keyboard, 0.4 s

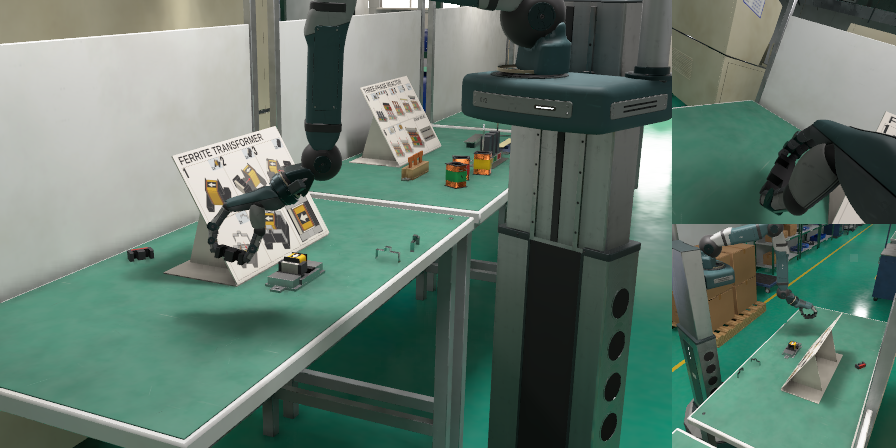R -196 476 1479, -28 92 -27, -94 -21 28, 49, tips 16 15 124, 21 79 125, 3 79 125. Base. Camera 608, 0 28 96, 100 0 0

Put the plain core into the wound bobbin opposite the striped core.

> d30 r9 w32 e3 l1 x15 thumb -1 1 0
